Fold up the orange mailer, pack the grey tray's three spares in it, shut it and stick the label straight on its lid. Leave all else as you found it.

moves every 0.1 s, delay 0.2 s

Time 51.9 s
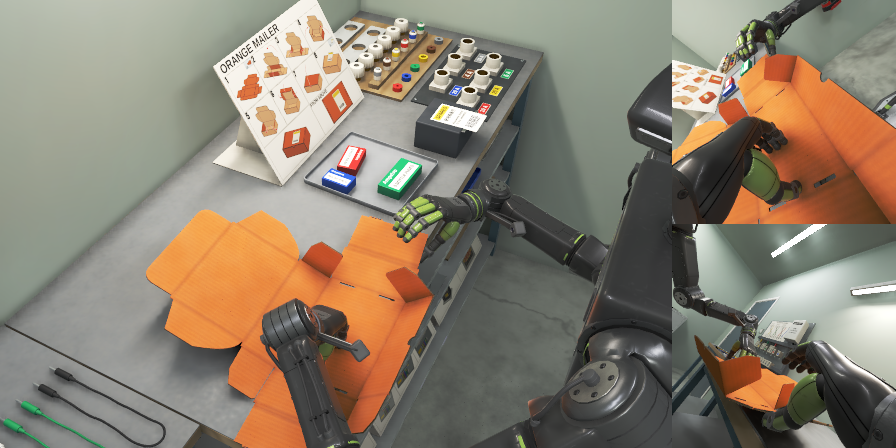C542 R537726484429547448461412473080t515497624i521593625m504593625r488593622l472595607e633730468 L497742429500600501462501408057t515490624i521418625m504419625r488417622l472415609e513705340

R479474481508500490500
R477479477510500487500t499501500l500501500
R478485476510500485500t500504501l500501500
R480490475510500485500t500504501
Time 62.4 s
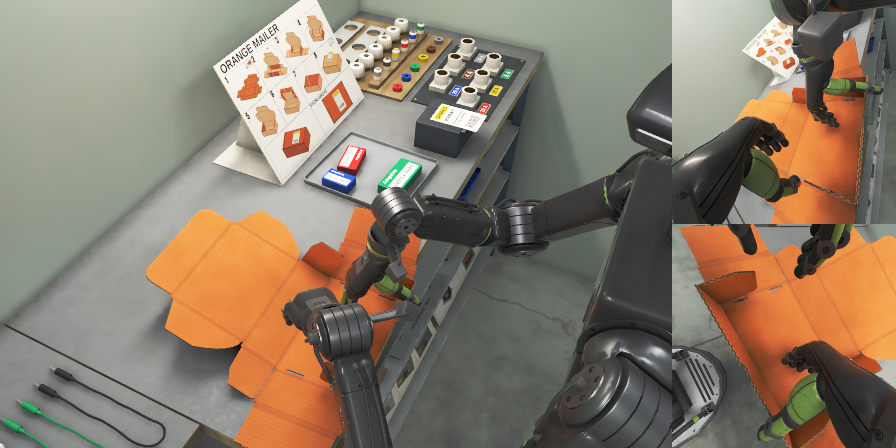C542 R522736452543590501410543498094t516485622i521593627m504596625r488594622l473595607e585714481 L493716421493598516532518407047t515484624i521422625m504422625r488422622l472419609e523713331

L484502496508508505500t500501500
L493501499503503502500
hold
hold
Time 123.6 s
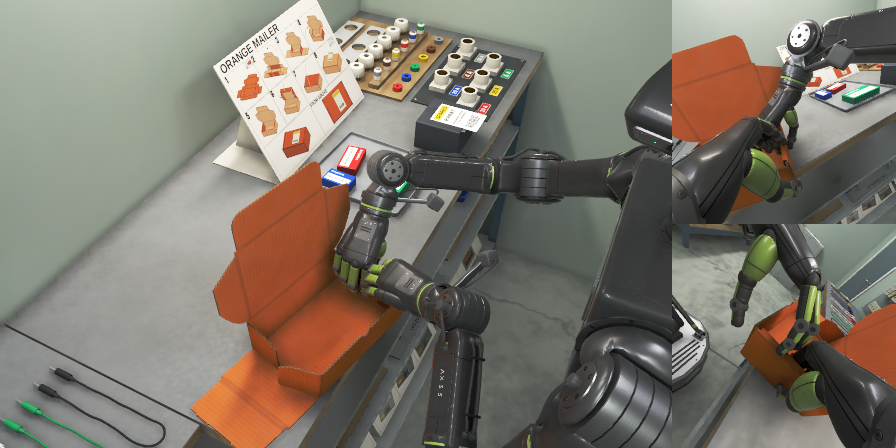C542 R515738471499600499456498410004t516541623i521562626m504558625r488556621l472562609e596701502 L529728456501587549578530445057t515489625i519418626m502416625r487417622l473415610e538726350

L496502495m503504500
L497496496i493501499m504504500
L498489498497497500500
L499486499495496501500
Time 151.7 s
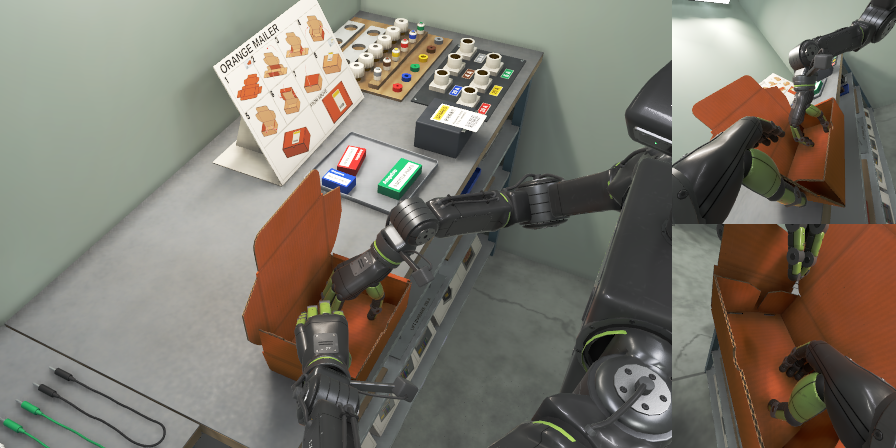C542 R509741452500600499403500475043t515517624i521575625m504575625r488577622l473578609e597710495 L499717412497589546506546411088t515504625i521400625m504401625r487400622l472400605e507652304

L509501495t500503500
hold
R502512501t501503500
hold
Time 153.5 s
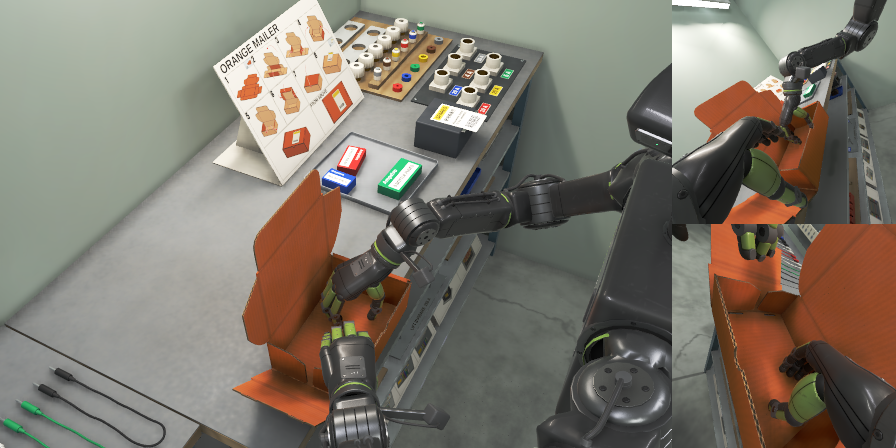C542 R509741452500600500403500475043t515517624i521575625m504575625r488577622l473578609e597710495 L508718406497589546506546411089t515505625i521400625m504401625r487400622l472400605e518664291

Le505511497
Le505511497
Le506513497
Le506513498
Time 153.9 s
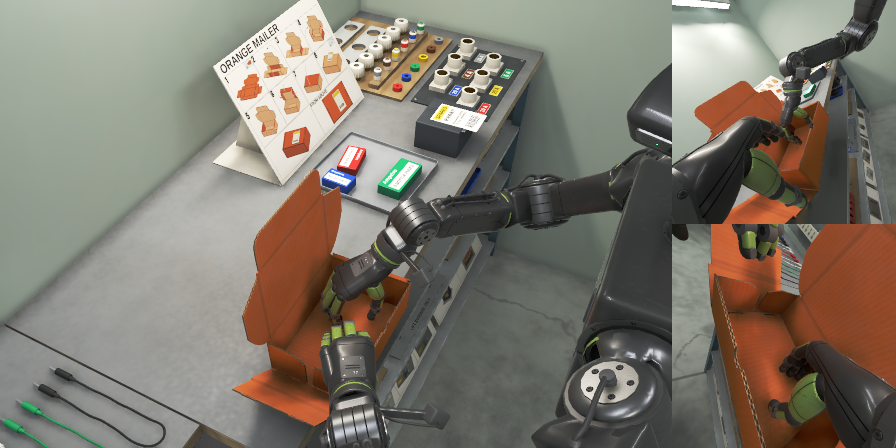C542 R509741452500600500403500475043t515517624i521575625m504575625r488577622l473578609e597710495 L508718405497589545506546411089t515505625i521400625m504401625r487400622l472400605e519667291

Le505512500
Le506513499
Le506514500
L498497497t500497499i500504500m500504500r500504500l500503502e508509496
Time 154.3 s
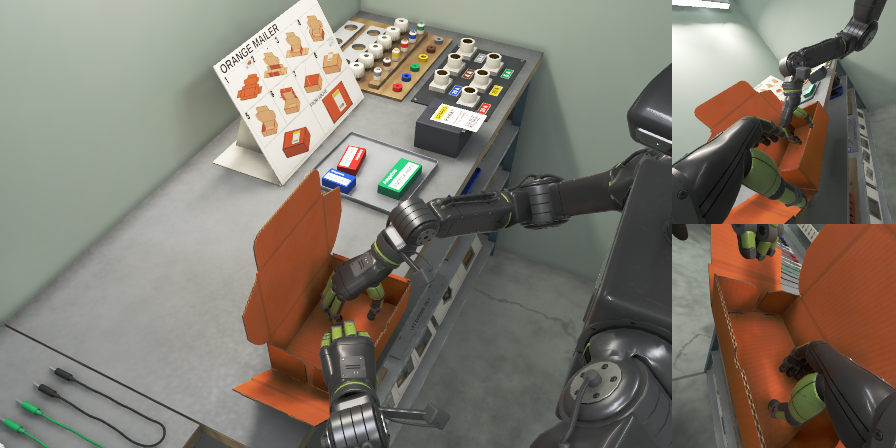C542 R509741452500600500403500475043t515517624i521575625m504575625r488577622l473578609e597710495 L508718405497589545506546411089t515505625i521400625m504401625r487400622l472400605e522673290

L491488482501500500500e513491486
L484481468501501500500t500497499i500504500m500505500r500504500l500503501e518475478
L479484468502503499500t500496500i500504500m500505500r500504500l500502501e516479482
L477490476505506499500t500498500i499500500m500501500r500504500l500503501e511495491
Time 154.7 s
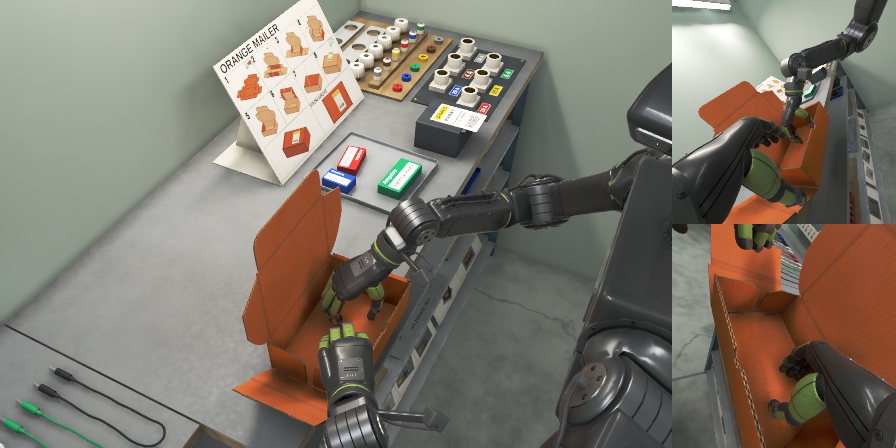C542 R509741452500600500403500475043t515517624i521575625m504575625r488577622l473578609e597710495 L505715400497589546506546412082t515502624i521404626m504404625r487404622l472403606e528671284

L473495482507508499500t500490501i500504500m500502500r500506500l500505502
L466499485510511499500t500494500i500504500m500505500l500502501
Rt501504500 L461503486512513498500i500511500r500505500l500508502
L460506487513514498500t499497500i500504500m500505500r500505500
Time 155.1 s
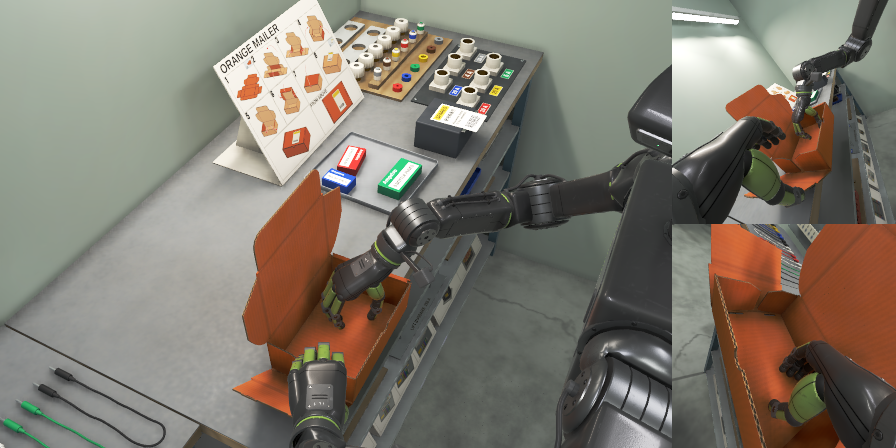C542 R509741452500600500403500475043t514517624i521575625m504575625r488577622l473578609e597710495 L497711390502586551500551414076t515498624i521406626m504407625r487408622l472407608e531671282

L460507488512514498500t499496500i500510500m500506500r500505500l500507501
L461507489511514498500i500504500r500505500l500504500
Rt501505500 L465512490510513498500t500490500i500510500m500511500r500510500l500504500
L472521493508510499500t501494500i500502500m500502500r500506500l500504500
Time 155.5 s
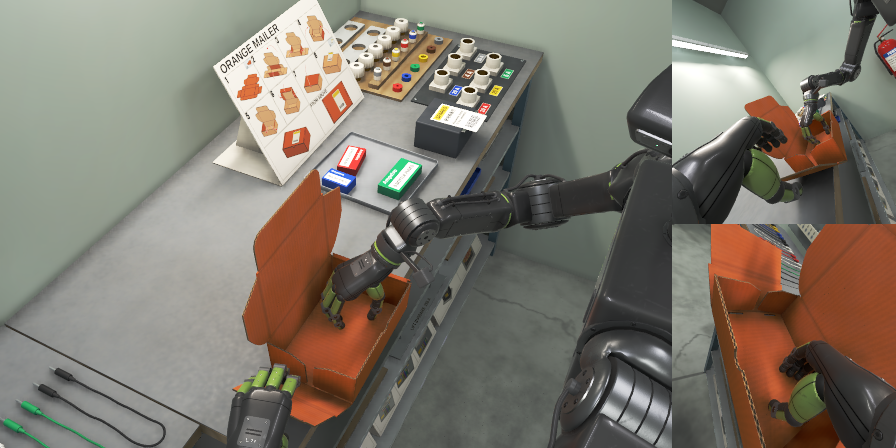C542 R509741452500600500403500475043t514517624i521575625m504575625r488577622l473578609e597710495 L478713383517572567484569429059t515491625i521418626m504415625r487415622l472416610e523692298

L481532496505507499500t500499500i500502500m500502500r500502500l500501500
L492542500t500497500i500506500m500505500r500505500l500504500
L501541509t500496500i500504500m500505500r500504500
L511523523m500505500l500504500e503508507
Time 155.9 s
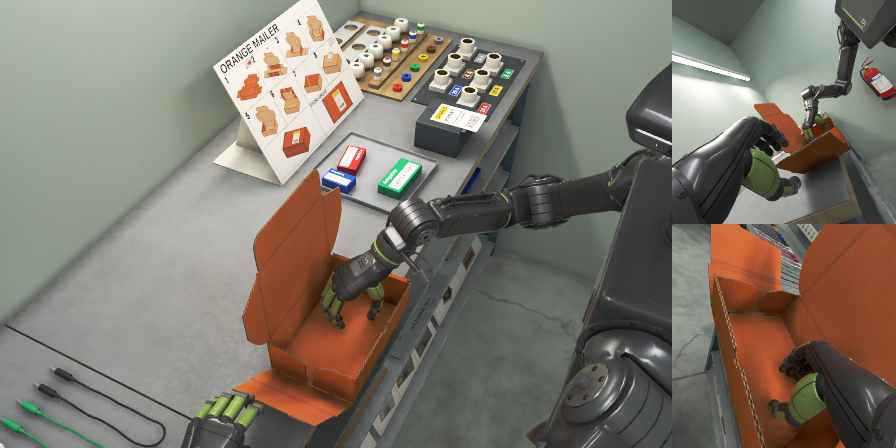C542 R509741452500600500403500475043t515516624i521575625m504575625r488577622l473578609e597710495 L468723380528563572478578441049t515486625i521422626m504420625r487422622l472419610e515699316

L517503533499500501500t500501500i500496500m500498500r500496500l500498500
L519492534501500500500m500497500
L518488533504500498500t500507500i500492500m500492500r500492500l500493500
L516487532508500497500
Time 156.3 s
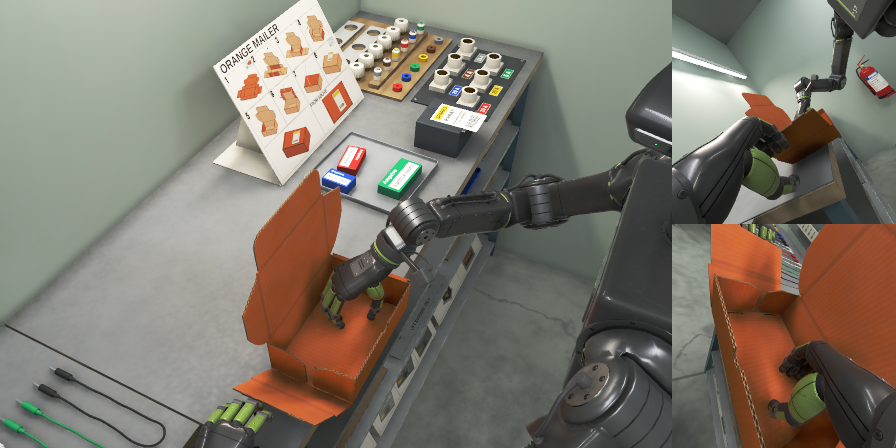C542 R509741452500600500403500475043t515516624i521575625m504575625r488577622l473578609e597710495 L473731390528564572477577441043t515483625i521424626m504424625r487424622l472422610e518703318

L516487533511500496500t500507500i500493500m500492500r500493500l500493500
L517487535514500494500m500493500
L519489536512500495500t500502500i500498500r500498500l500498500
L519491536503500499500m500499500
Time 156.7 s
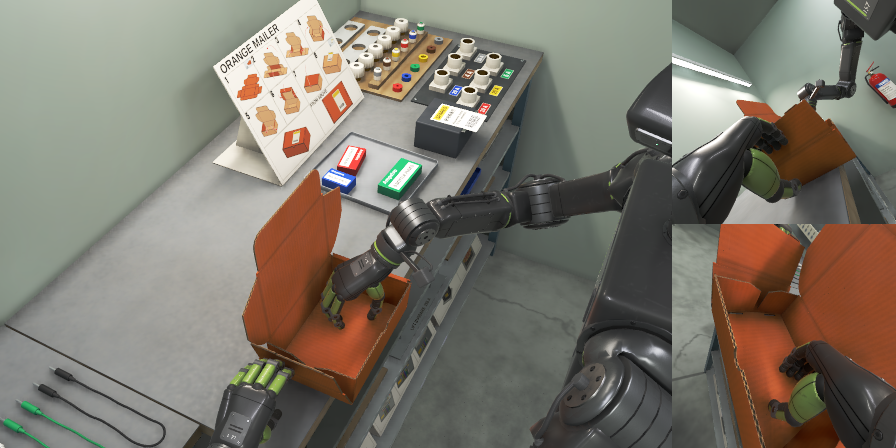C542 R509741452500600500403500475043t515517624i521575625m504575625r488577622l473578609e597710495 L479726402530555578480584449056t515489625i521417626m504418625r487417622l472414610e520707321

L516494532493500503500t500501500i500498500m500501500l500499499
L511498522486500506500i500497500m500502500l500500499
L506501512483499507500i500496499m500501500r500499500l500499500
L504502508482499507500
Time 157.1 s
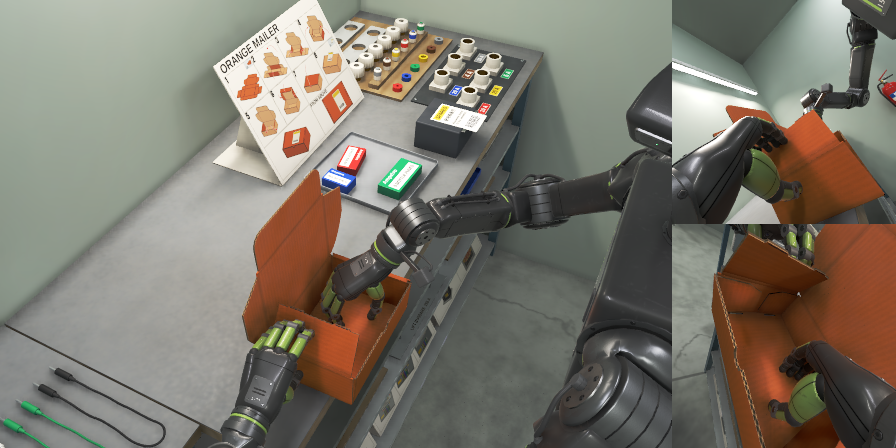C542 R509741452500600500403500475043t515517624i521575625m504575625r488577622l473578609e597710495 L487722418531552579481585452061t515491625i521416626m504414625r487415622l473412609e522710325

L503503508482500508500
L503504508481500508500i500500501
L502504508481500507500m500499500r500499500
L502504507482500507500i500501500m500498500
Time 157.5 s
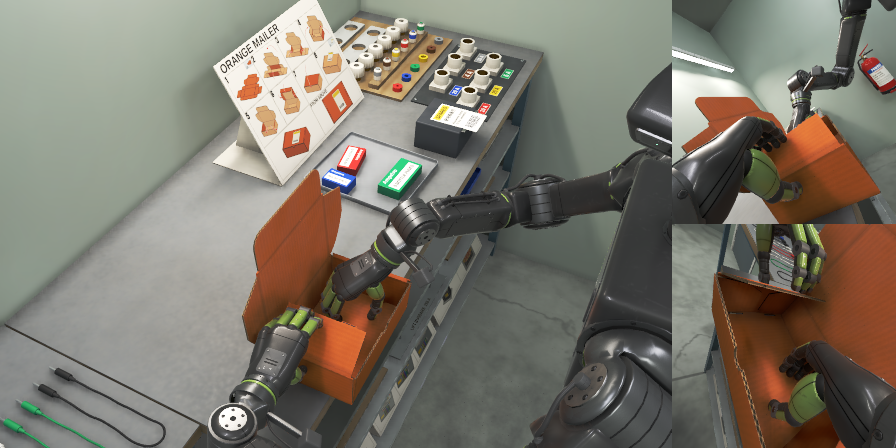C542 R509741452500600500403500475043t515517624i521575625m504575625r488577622l473578609e597710495 L488724421525572565474570433063t515492625i521413625m504415625r487414622l472411609e518706322

L502505506482500508500t500499500i500501500m499500500r500500499
L502506506482500508500t500494500i500503500m500502500
L502507505482501508500t501490499i500505500m500504500r500502500l500502500
L502508504482502508500t501487499i500507500m500505500
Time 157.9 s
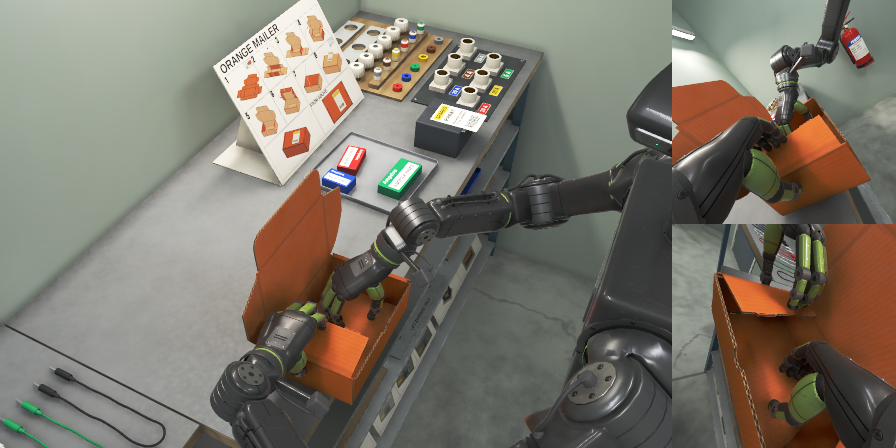C542 R509741452500600500403500475043t515517624i521575625m504575625r488577622l473578609e597710495 L489726423517589542467546417063t515492625i521414625m504414625r487413622l472411609e512698323

L502509503482503508500t501483498i500509500m500506500r500506500l500506500
L502510502483503507500t501487499i500506500
L502511502483503507500t501486498i500506499m500504499
L502514501482503508500t501490499i500503500
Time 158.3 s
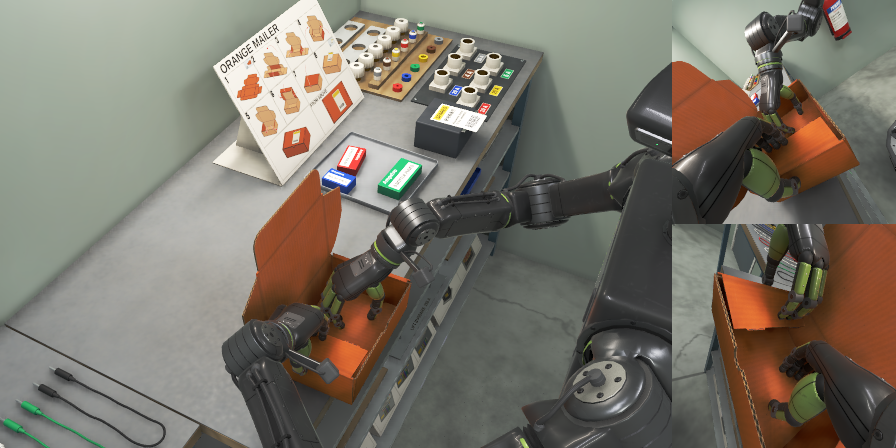C542 R509741452500600500403500475043t515517624i521575625m504575625r488577622l473578609e597710495 L489730423506598517461518409049t515483624i521420626m504418625r487416622l473415610e506692329

L502514500483503508500t501486497i500506499m500503499
L502512499483502508500t501482496i500507499m500503500
L500509497486502507500t501479494i500511498m500506500r500502500l500501500
L500506497t501478493i500514497m500511499r500510500l500510500
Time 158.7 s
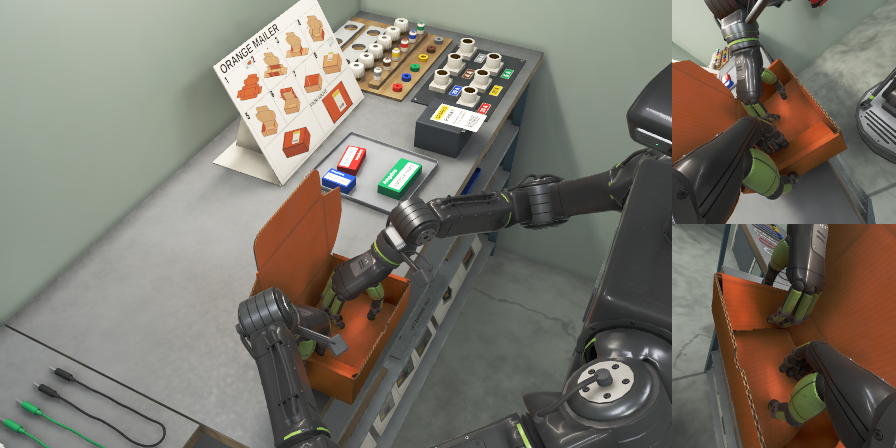C542 R509741452500600500403500475043t515517624i521575625m504575625r488577622l473578609e597710495 L489735422495599491457490410039t516477624i521424625m504422624r487420621l473418610e503688337

L500505496501501499500i500513497m500511499r500511500l500511500
L500503496508501495500t501482495i500513497m500509499r500510500l500510499
L498503494512500493500i500514497r500506500l500505499
L498502494515500491500t502482494i500514497m501508498r500504500l500504500e507508478
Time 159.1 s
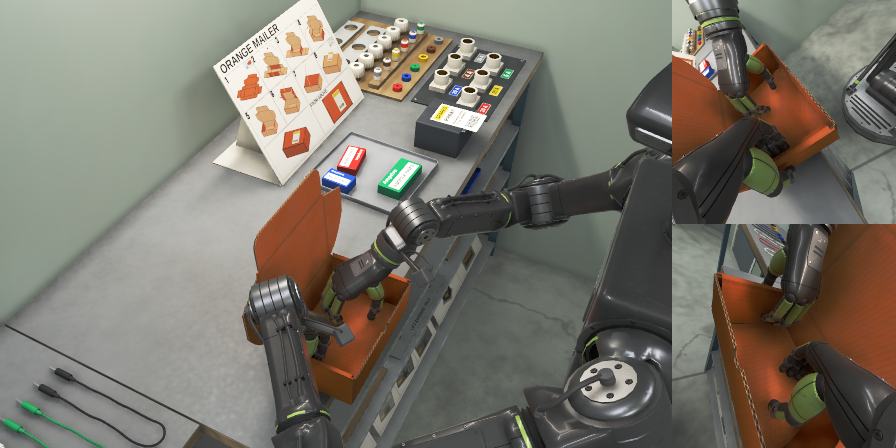C542 R509741452500600500403500474043t515517624i521575625m504575625r488577622l473578609e597710495 L488737420489597480457477413023t516468622i521431624m504429624r487428621l473426610e502687339

L498501494517501490500t502482494i500516496m501509498r500504499l500503500
L498501494518500490500m500510497l500503500
L498501494515500492500i499517495m500510497r501505499
L499502496508500496500t502483494i499517495m500510497r501504499l500502500
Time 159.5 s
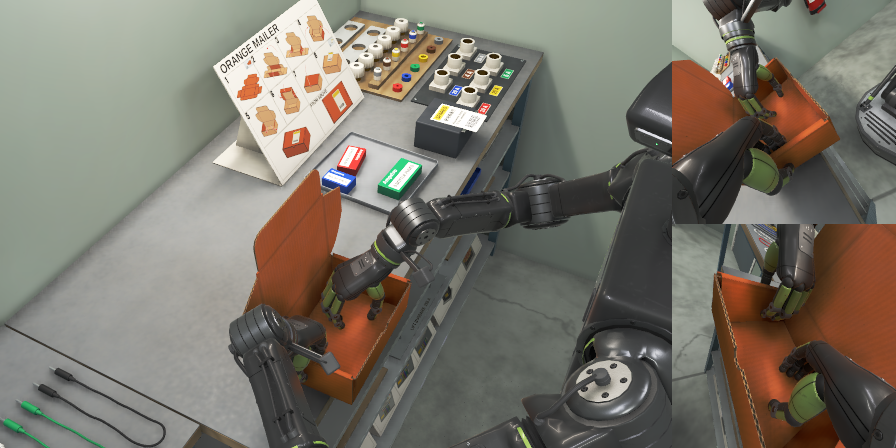C542 R509741452500600499403500474043t515517624i521575625m504575625r488577622l473578609e597710495 L488737419500600501455501410018t515465621i521432625m504432625r487432622l473433609e504690331

L500501498503500498500
Lt502485495i500516495m500509497r500504499l500502500
hold
Lt503485495m501509497l500503500
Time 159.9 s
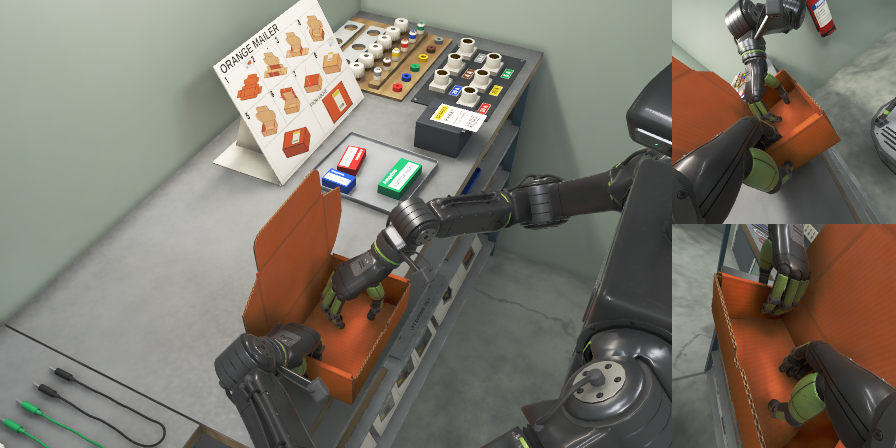C542 R509741452500600500403500474043t515517624i521575625m504575625r488577622l473578609e597710495 L487737418507599515456516412009t515461621i521437624m504436624r488435621l473435609e507693327

hold
Li499512496r500501500l500503500
Lt503486495m500507498l500501500
Li499513496l500501500
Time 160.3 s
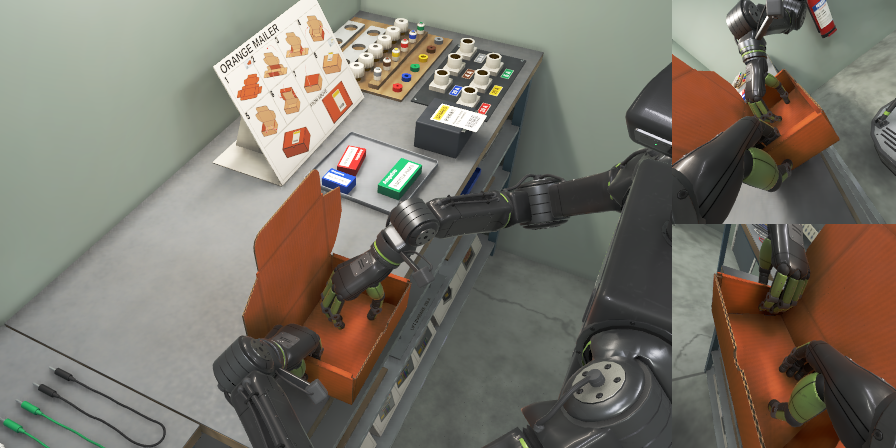C542 R509741452500600500403500474043t515517624i521575625m504575625r488577622l473578609e597710495 L487737418507599515456516411004t515459621i521440624m505440624r488438620l473438609e507693327

Lt503485494m500508497r500501500l500502500
L501501501
hold
hold
Lt503484494i499513495m500508496r500501500l501503499
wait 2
R503489501 Lt503486495i500512496m501508497r500501500l501501500
R503467500 Lt503489496i500510496m501507497
R502453497500502502500t500501500i500500501 Lt503491498i500509497
R504457493500505501500t500497501i500502501m500502501r500501500l500501500 Lt502493498i500508497m500506497
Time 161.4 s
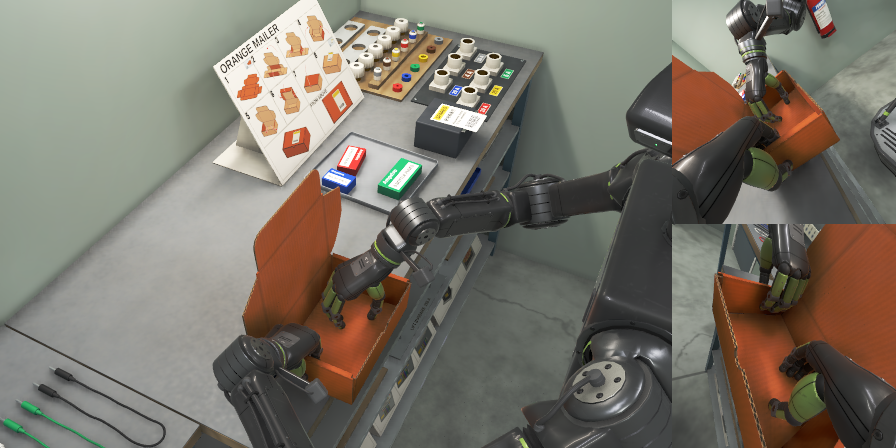C542 R510738453501600500403501475039t515520624i521574625m504575625r488577622l473578609e596708496 L487737418508599515456517412004t515460622i520441624m504441624r488439621l473439609e507693327

R505469487499511501500t500495500i500503500m500503500l500502500 Li500507498m500505498l500501500
R505480483499515501500t500494500i500504499m500504500r500503500l500503500 Lt501493498i500506498
R506488481499517501500t500496500i500503500
R506490480499518502500t500497500i500503500m500502500r500503500l500502500 L502502500499500501500t501494498
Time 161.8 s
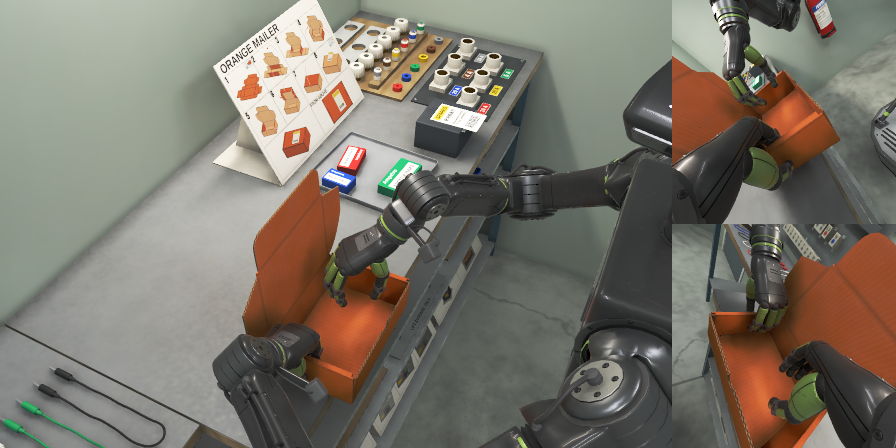C542 R511723450499600499401499483043t515518624i521576626m504577625r488577622l473579609e591706495 L487737418507599515456517412004t516461622i521441624m504441624r488439621l473439609e507693327

R506491480499519502500 L502503500497500502500t501493498m500506498
R506491480500519501500t500498500i500502500m500502500r500502500l500502500 L503504501496499502500
R505492479500518501500e479498481 L503506501495499502500m500505498l499501500
R504492478499517501500t500498500i500502500m500502500r500502500l500502500e477492485 L504507501494500503500i500505499
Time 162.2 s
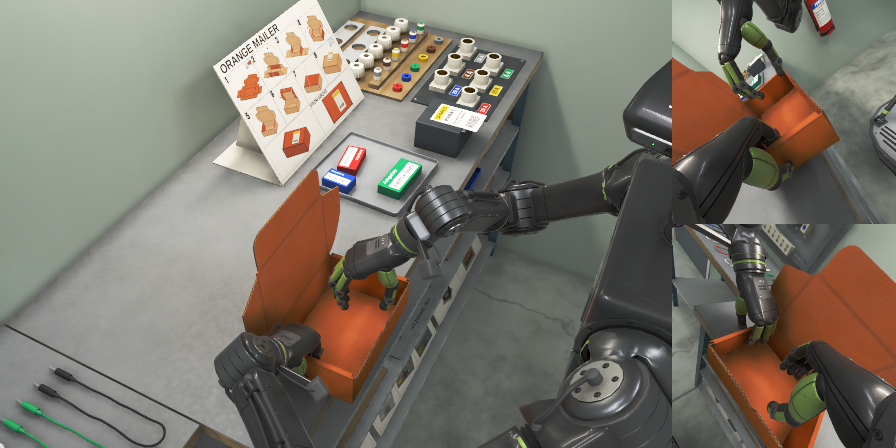C542 R513718441496600498401496510050t515514624i521580625m504579625r488580622l473582609e585709487 L487737418506599513456514411005t516461622i521441624m504441624r488440621l473439609e507693327

R502494476499516502500e476490484 L504507501494500503500
R499497473500514503500e476491480 L504506501495500502500l500502500
R493502466502509505500e478495473 L504506500496500501500
R488509461503505506500e482499469 L504506500496500501500
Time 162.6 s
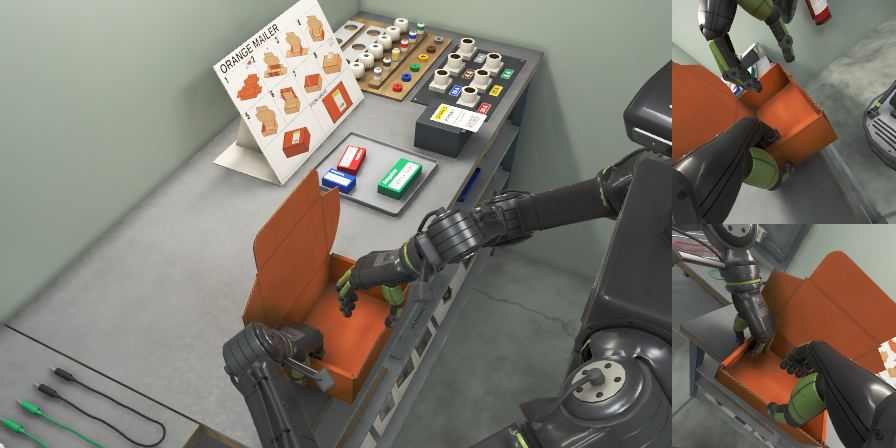C542 R514716431493600498407494536054t515512624i521582625m504581625r488582622l473584609e576707479 L488738418502600505456505410005t515462623i521442625m504442623r488440621l472440609e506691329

R488514465502502504500e488502472
R490516474501500502500e492500483 Lt502491497l500502499
R495511487e495498494
R499503497
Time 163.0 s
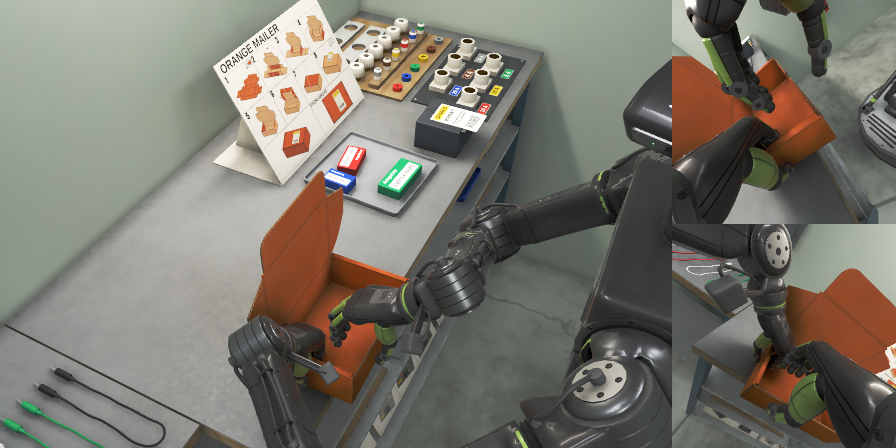C542 R509719416486599503411487544055t515512624i521582625m504582625r488583622l473584609e568706467 L488739418500600500457501410005t515462623i521442625m504442623r488440621l472442610e505691330

hold
L502502500500500500500
R503498502 Lt503492498i499503499l501500500
R508492511
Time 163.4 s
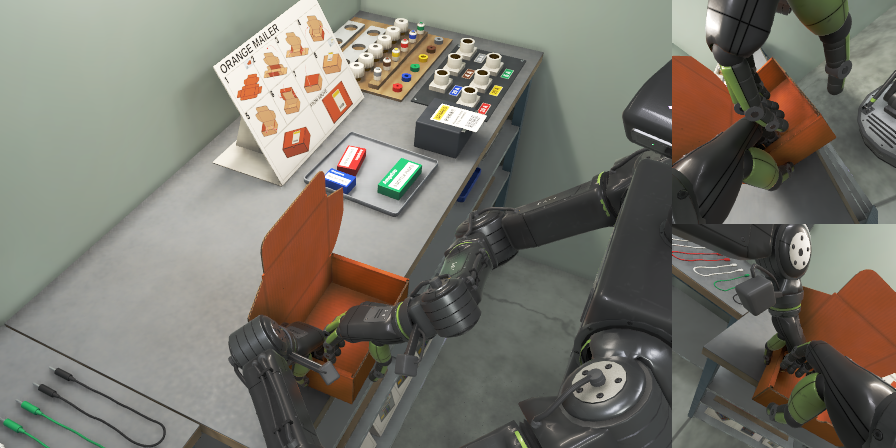C542 R508722413486599503411486544055t515512624i521582625m504582625r488583622l473584609e567705465 L488740418500600500456500410005t515463623i521443625m504443623r488440621l472443609e505691330

R514486521 L502501500t502495498i500502499m500502499
R517487528 L502500500t500498500i500501500m500501500l500501500
R517492530 L502499500t500501500i501499500m500499500r500499500l499500500
R517494530e516499528 L503493499t500503500i500497500m500497500r500497500l499497500
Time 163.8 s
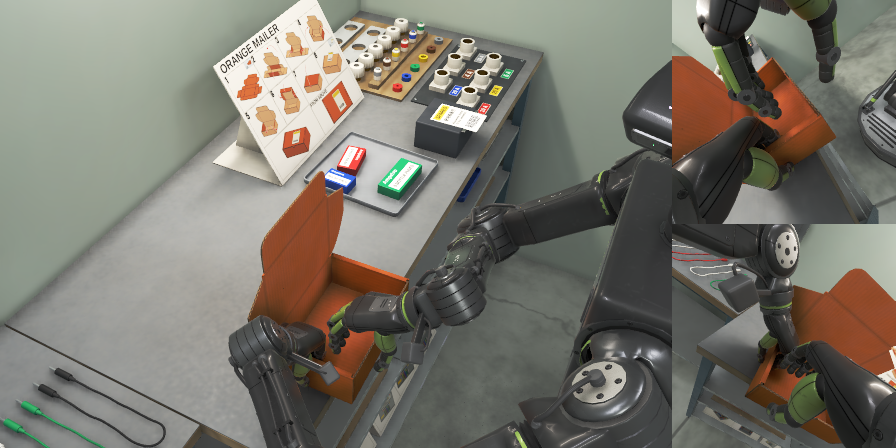C542 R511718419485599503411486544055t515512624i521582625m504582625r488583622l473584609e570706472 L488739418500600500456500410006t515463623i521442624m504442623r488440621l473442609e505691330

R516495529e517498527 L504485499t500500499i500499500m500499500r500499500l500499500
R509496522500496500500e514497523 L506467498t500501500i500498500m500498500r500498500l500498500
R502499514500491499500e512496520 L508454496t500505500i500494500m500494500r500494500l500492500
R499499510500489498500 L507453495500498499500t500513501i500487501m500487501r500490501l500487501
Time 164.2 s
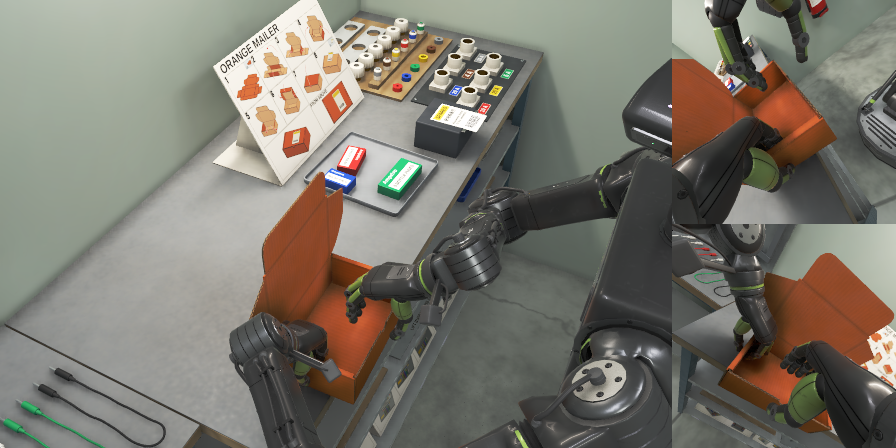C542 R518716431485599502411486543055t515512624i521582625m504582625r488583622l473584609e576705483 L489735418500600500456500410010t515465623i521440625m504440623r488438621l472441609e504688329

R498499509501489498500 L505461494501495497500t500508501i500494501m500494502r500495501l500491500
R498499510501490498500 L501474494502491493500t500510501i500492501m500492502r500493501l500489500
R498499510500490498500 L498485493503488491500m500495501r500495500
R497499510500489498500 L496493492503486490500t500505500
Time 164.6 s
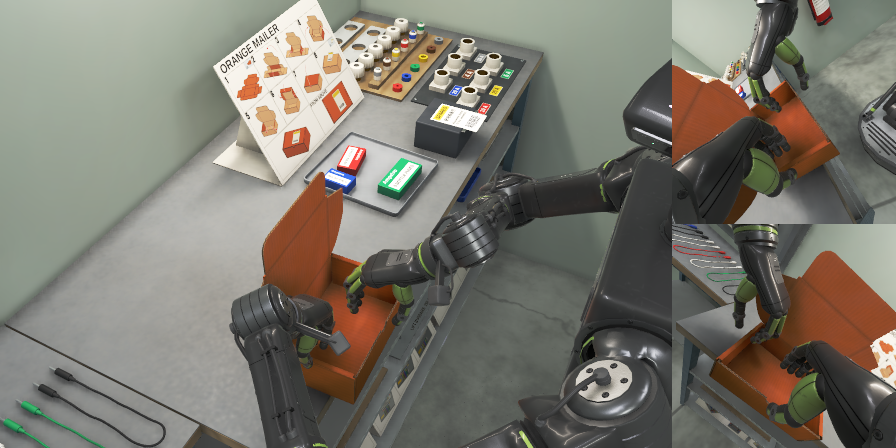C542 R517716436488599501405488528055t515512624i521582625m504582625r488583622l473584609e580703490 L491717416503600502461503408029t515475624i521431626m504431625r488430622l472430609e503683325

R498499509500489499500 L496496491503485490500
R498499510500490499500 L496497491503485489500
R498499510500490498500 L496497491504485489500
R498499510500489498500 L496497491504485490500
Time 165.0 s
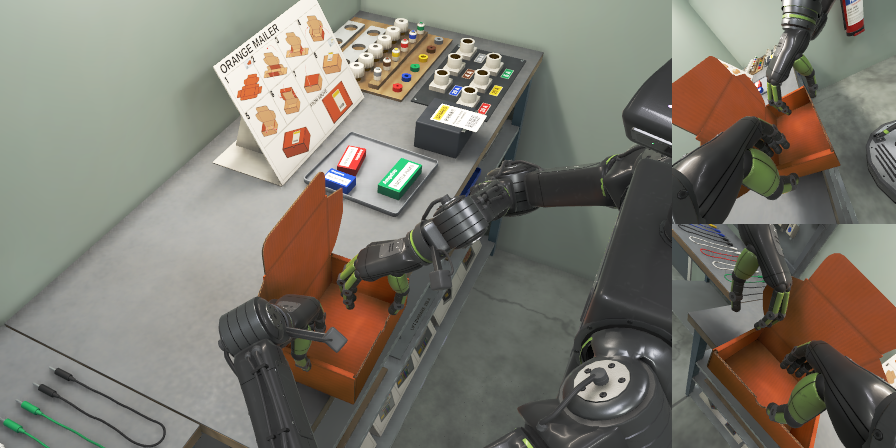C542 R515716440491600500401491513055t515512624i521582625m504582625r488583622l473584609e584700496 L490714412517598509483512402039t515480624i521426626m504426626r488425622l472423609e506684318

R498499510501489498500 L496497491503485490500e508498482
R499499509501489499500 L496497492503485489500e507497484
R498499509500490499500 L497498492504485489500t500501500i500499500
R498500509500490498500 L497497491504485490500
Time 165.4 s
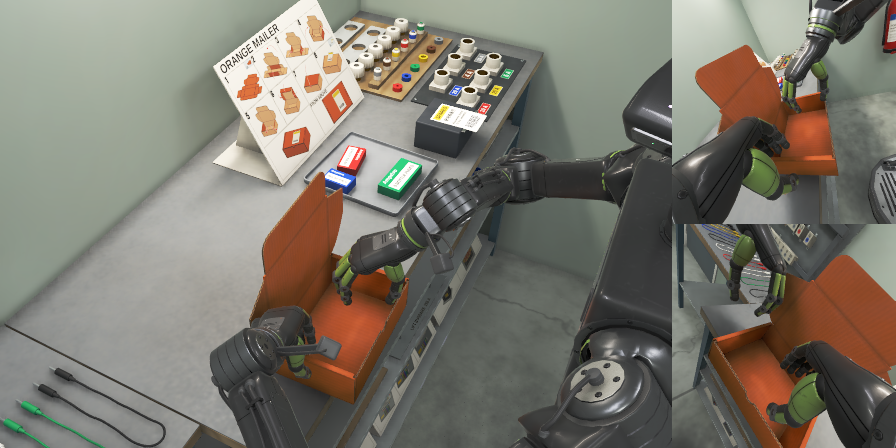C542 R514716443494600499400494498055t515512624i521582625m504582625r488583622l473584609e587698500 L488713409528594518504518402039t515480624i521426626m504426626r488425622l472423609e509683312

R499500509501489498500 L496497490503485490500
R499501508501489499500 L496497491503485489500
R498501508501490500500 L497498491503485489500
R499502507501490500500 L497497491504485490500
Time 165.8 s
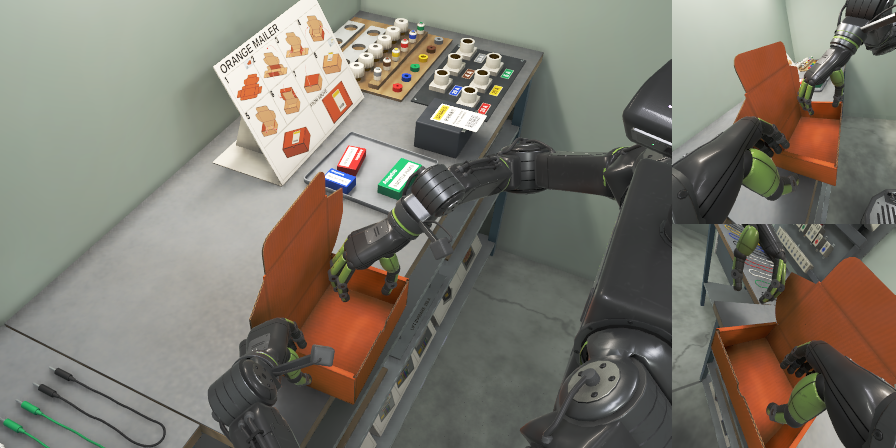C542 R513716447497600500402497482055t515512624i521582625m504582625r488583622l473584609e589695503 L486712405537588531530520407040t515481624i521425626m504426626r488425622l472423609e513683304

R500503506501490500500 L497497491504485490500
R500503505501489500500 L497497491503485489500
R499503505502489501500 L497497491503485489500
R499504504502490501500 L497497491503485490500
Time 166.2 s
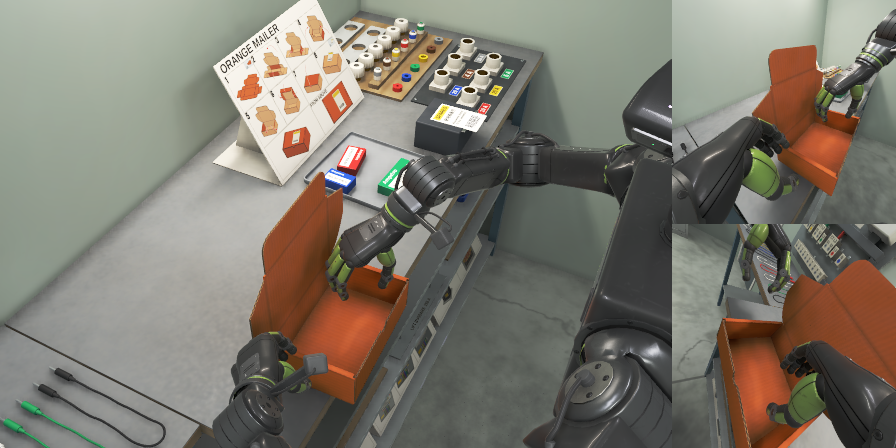C542 R512718450497600501406498465055t515512624i521582625m504582625r488583622l473584609e591693506 L484711401542578546556518419041t515481624i521425626m504426626r488425622l472423609e519680296

R500505504502490501500 L498497491504485490500m500499500r500499500l500499500
R501506503502490502500 L498497492504485490500
R501506502502490502500 L497498492504485490500
R501506502502489502500 L495498493504485490500
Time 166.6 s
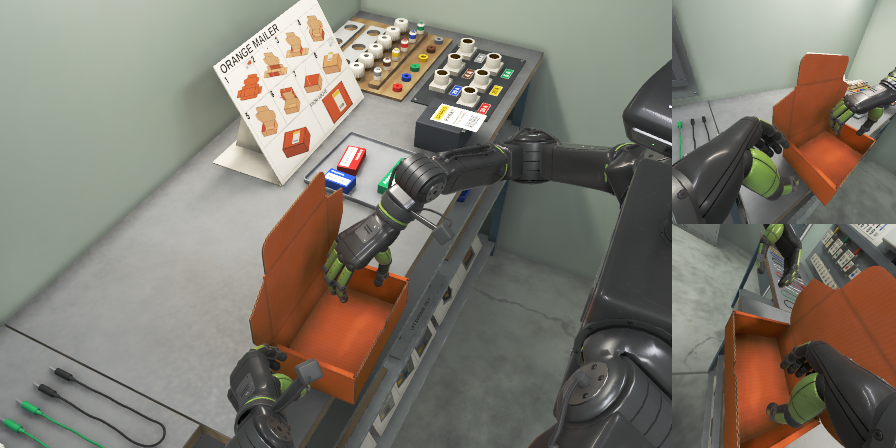C542 R511720452496600504413498451055t515512624i521582625m504582625r488583622l473584609e592692507 L482710398541568560575512435041t515481624i521425626m504425626r488425622l472422609e523676290

R500506502503489503500 L493498494504485491500
R500507502503490502500 L490498496504484493500
R500506502502490502500 L489498498504484494500
R500505502502491502500 L486498501504485496500
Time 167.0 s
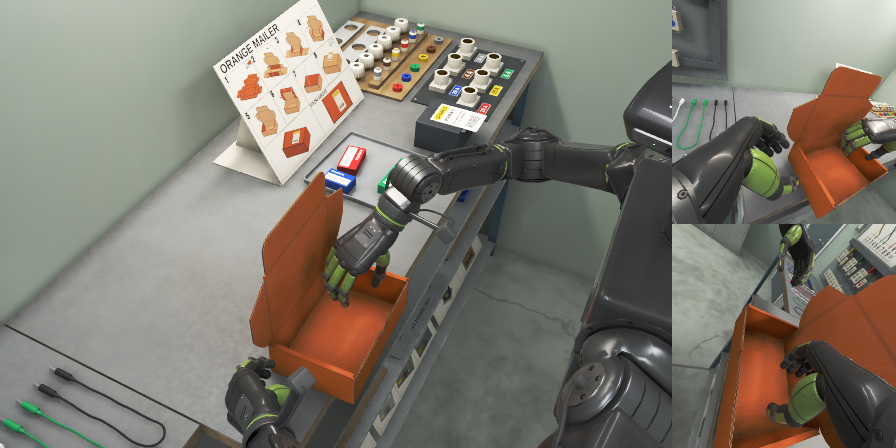C542 R511723453491599507422498437055t515512624i521582625m504582625r488583622l473584609e593692507 L479709395535559573589504454041t515481624i521425626m504425626r488424622l472422609e526671286

R501505502502492502500 L484498503504486497500
R501505501502492502500 L484498506504486498500r500501500l500501500
R501505502502492502500 L482497507504485499500e501524507
R501505502502491502500 L480497507505484500500e505537510
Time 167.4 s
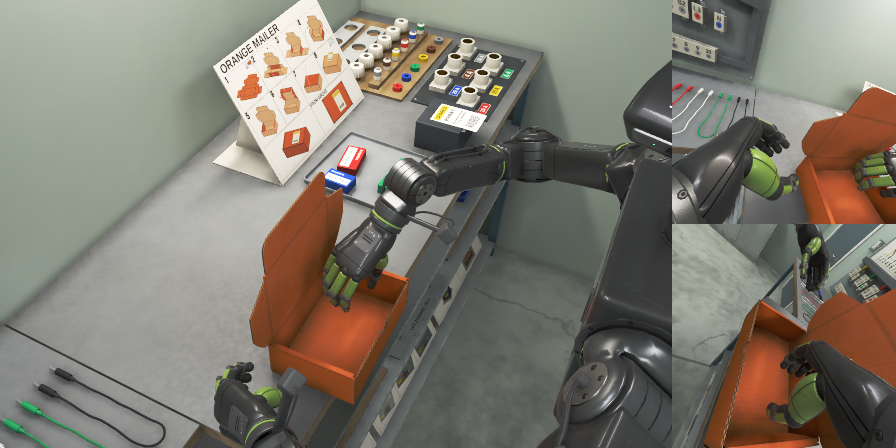C542 R510726453488599508432498427055t515512624i521582625m504582625r488583622l473584609e593692508 L472708396521552583597501475041t515481624i521425626m504425626r488424622l472422609e525672287

R501506502502490502500 L477498506505482500500e506543514
R500509502502491502500e499498501 L476497507506481499500m500501500e506546520
R500513501502492502500e499500500 L475497507506481499500
R501517501502494501500e501505497 L475497507505481500500
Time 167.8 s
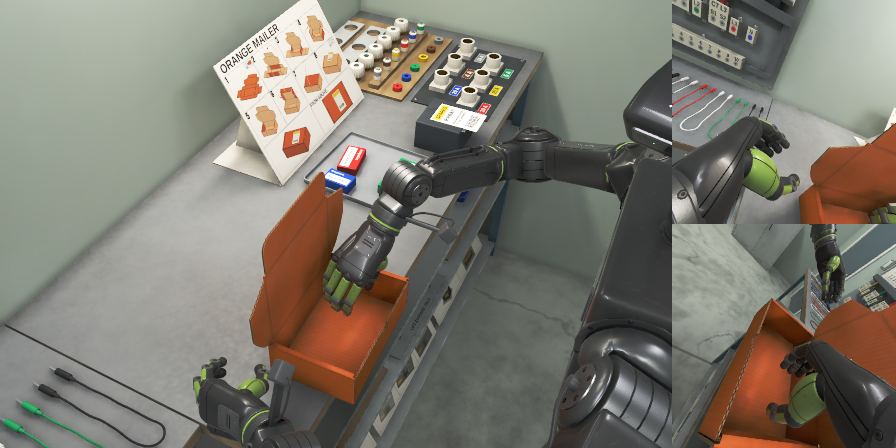C542 R510729454484598510442499418055t515512624i521582625m504582625r488583622l473584609e594692508 L462708399501546589600501499041t515481624i521425626m504425626r488425622l472423609e527689293

R501524500e503510495 L476498508505481500500
R501525500 L479497508505483500500
R502516500 L488498505503490500500
hold
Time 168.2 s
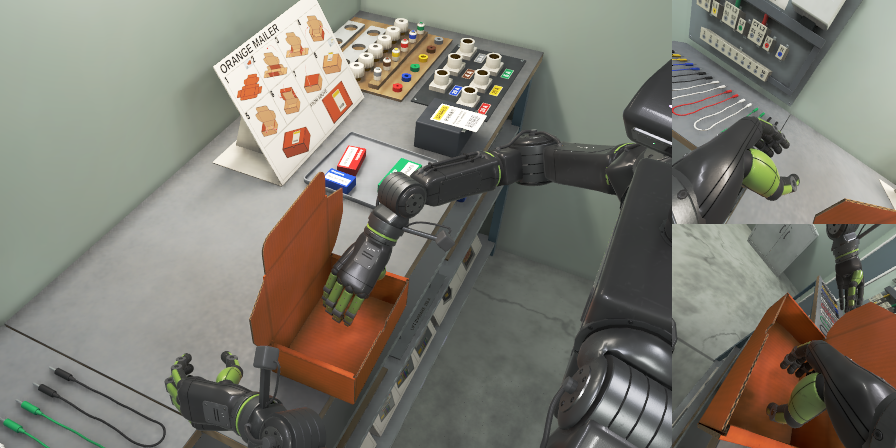C542 R509736454482598510448500414055t515512624i521582625m504582625r488583622l473584609e594694507 L451707401479540589597499523041t515481624i521425626m504426626r488425622l472423609e529703303

hold
hold
hold
Ri501500500
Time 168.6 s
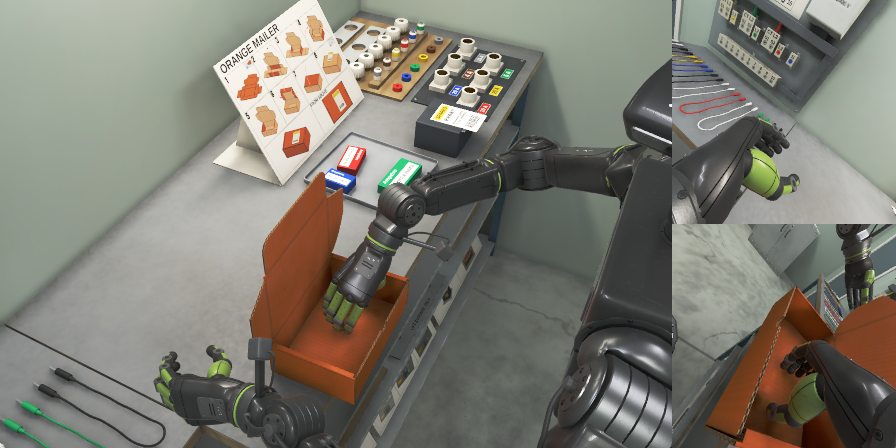C542 R510741454482598510448500414055t515512624i521582625m504582625r488583622l473584609e595695506 L447707402471537588595498532041t515481624i521425626m504426626r488425622l472423609e529708309

L502498501
hold
L502498500
L502498500
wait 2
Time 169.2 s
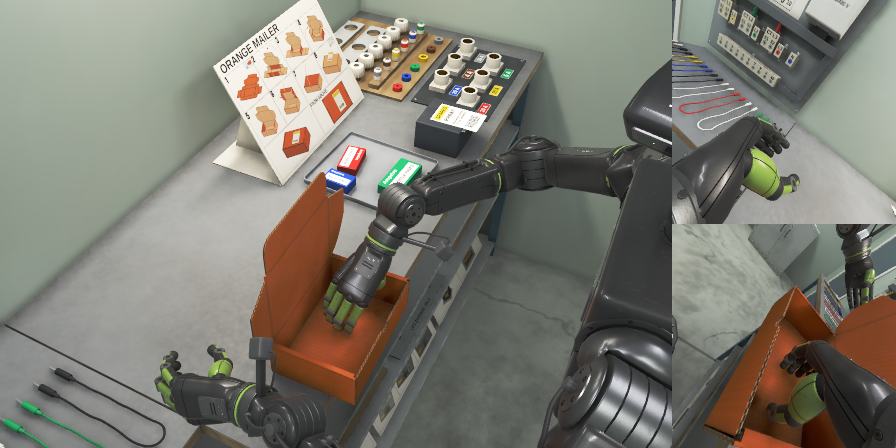C542 R510741454482598510448500414055t515512624i521582625m504582625r488583622l473584609e595695506 L448707402471537588595498532041t515481624i521425626m504426626r488425622l472423609e529708309

R501501500
R501504500
R501507501i499500500
R501508501500500500500
R501510501
Ri500501501
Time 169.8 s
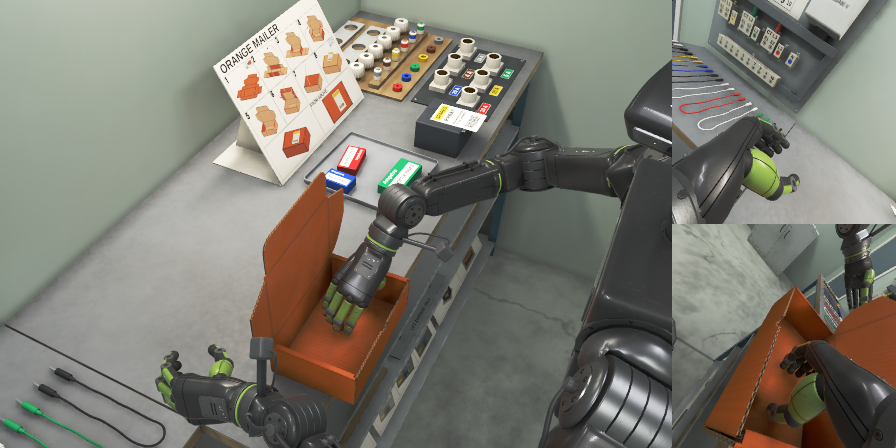C542 R509741454481598510448499414055t515512624i521581625m504582625r488583622l473584609e595696506 L448706402471537588595498532041t515481624i521425626m504426626r488425622l472423609e529708309

R501511502
Rt501501501i500502501
Ri500503501
hold
Ri500504501
Ri500504500 L509499511
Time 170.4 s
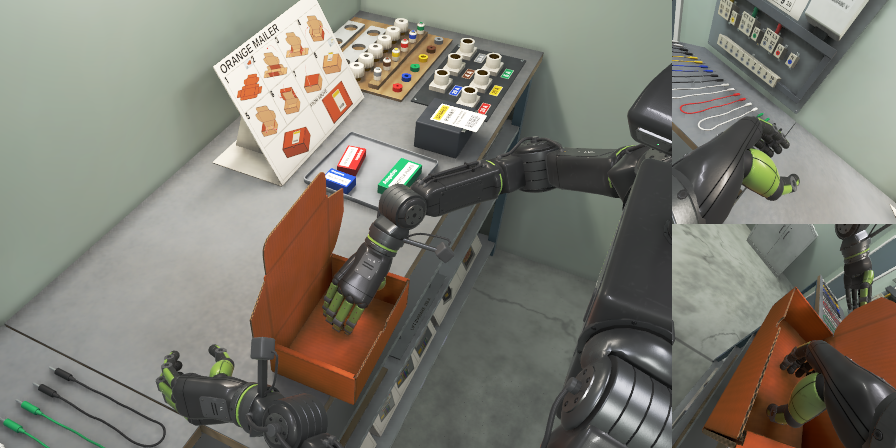C542 R509741454481598510448498414055t514511624i521580626m504582625r488583622l473584609e595696506 L448706402471537588595498532041t515481624i521425626m504426626r488425622l472423609e529708309

Rt502501500i501505500 L524498527499499501500m500499500r500499500l500499500
L531497528499498501500t500501500i500499500m500498500r500498500l500498500
Ri501506500 L528498516500499501500m500499500r500499500l500499500
Rt502501500 L524499505t500503500i500497500m500497500r500497500l500497500e511507499
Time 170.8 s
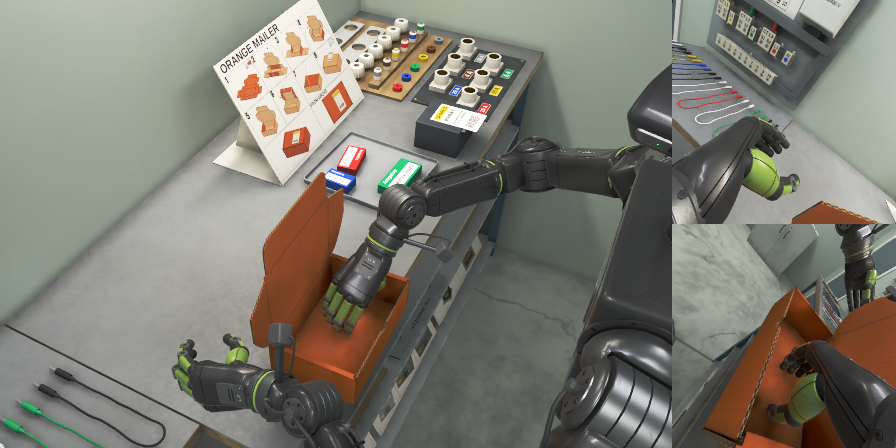C542 R509741454481598510448498414055t515511624i521581625m504582625r488583622l473584609e595696506 L456706410470538588594499533041t515481624i521425626m504425626r488424622l472422609e532714316

L525500501t501503500i500500499m500500499r500501500l500501500e511505495
L525501503t501510500i500495499m500495499r500495500l500496500e511506497
Rt501502501 L523500507500502500500t501507501i499500500m500499500r500499500l500499500
Ri500507501 L518500512500507500500t501515500i500493500m500493500r500493500l500493500
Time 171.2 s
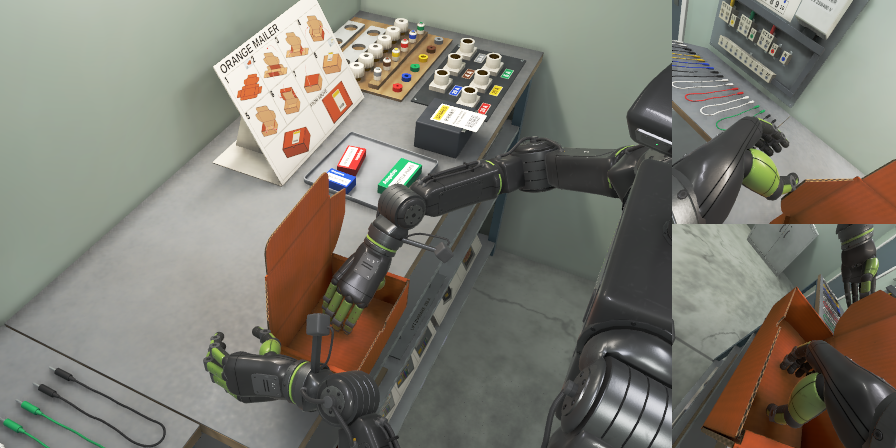C542 R509741454481598510448499415055t515511624i521580625m504582625r488583622l473584609e595696506 L465706410470537588594500533041t514480624i521424625m504423625r488423622l472421609e535716315

L512500516500514500500t501508500i500499500m500499500r500499500l500498500
L507501518500518500500t502514499i500494500m500495500r500495500l501497500
Ri501506500 L503500517500519500500t502509499i500499500m500499500r500499500l500499500
Ri501507500 L502500516499518500500t502511499i500497500m500498500r500497500l500497500
